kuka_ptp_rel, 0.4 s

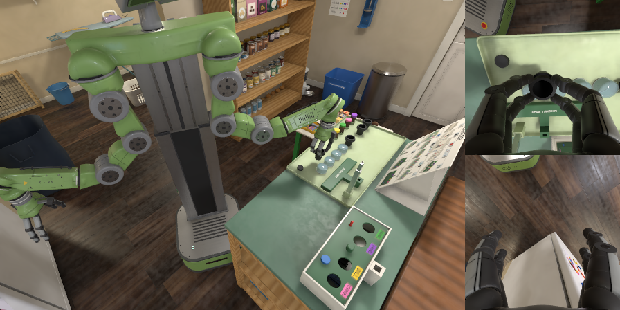R joints 74 -9 51 76 105 165 36, 188 -583 107, 0 0 -100, 100 -10 0, 126, tips 18 -74 147, 18 74 147, -18 74 147, -18 -74 147. L joints 85 -10 63 58 124 143 -25, 120 621 94, 0 0 -100, -44 90 0, 27, tips 19 22 146, 18 -22 146, -18 -21 147, -18 22 147. Torso joints 685. Base. Camera 813 79 853, -72 11 -69, 23 97 -8

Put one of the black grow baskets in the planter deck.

R: PTP_REL {A1 0.03, A2 0.46, A3 -1.63, A4 1.01, A5 0.68, A6 -0.71, A7 0.65}
L: PTP_REL {A1 -11.20, A2 -6.64, A3 10.58, A4 -1.15, A5 -5.03, A6 6.54, A7 -3.89}
L: GRIP(12.8)
SET_torso({t1 4.1})
